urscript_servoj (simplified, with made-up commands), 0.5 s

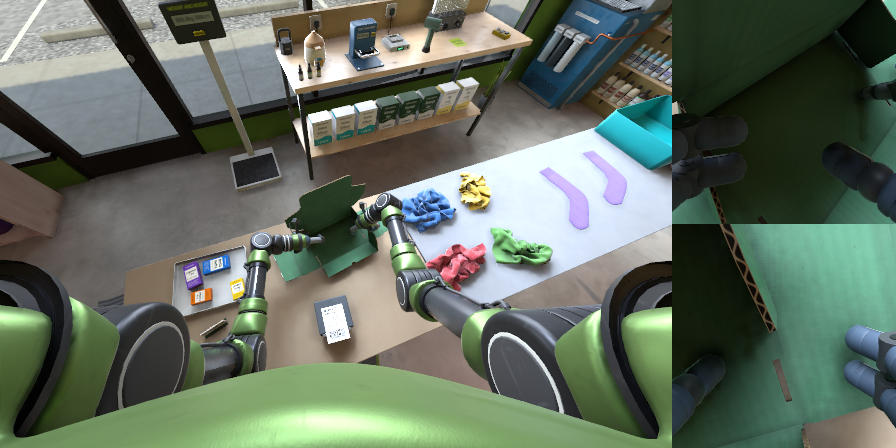R joints -4 20 60 39 -83 66, 588 -121 823, 17 1 -98, 31 -95 5, 72, tips 0 -45 145, 12 45 146, -12 44 146. L joints 5 -5 86 73 -78 43, 526 90 890, 56 -45 -70, -28 -89 35, 40, tips 0 29 130, 12 -28 130, -12 -28 130. Torso joints 746. Base. Head 0 60. Camera 100 0 1735, 50 0 -87, 0 -100 0
right: servoj([-0.0620, 0.3407, 1.0463, 0.6745, -1.4513, 1.1493])
right: rq_move(109)
right: set_thumb([0.000, -0.045, 0.145])
right: set_index([0.012, 0.045, 0.146])
right: set_middle([-0.012, 0.044, 0.146])
left: servoj([0.0950, -0.0800, 1.4971, 1.2828, -1.3603, 0.7536])
left: rq_move(174)
left: set_thumb([0.000, 0.029, 0.130])
left: set_index([0.012, -0.028, 0.130])
left: set_middle([-0.012, -0.028, 0.130])
set_torso([0.746])
set_base([0.000, 0.000, 0.0000])
set_head([0.0016, 1.0508])

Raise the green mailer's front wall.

right: servoj([-0.0633, 0.3078, 1.0551, 0.6787, -1.4035, 1.1688])
right: rq_move(107)
right: set_index([0.012, 0.044, 0.147])
left: servoj([0.0955, -0.0735, 1.4838, 1.2877, -1.3616, 0.7519])
left: rq_move(173)
left: set_index([0.012, -0.028, 0.131])
left: set_middle([-0.012, -0.030, 0.132])
set_base([0.000, 0.000, 0.0001])
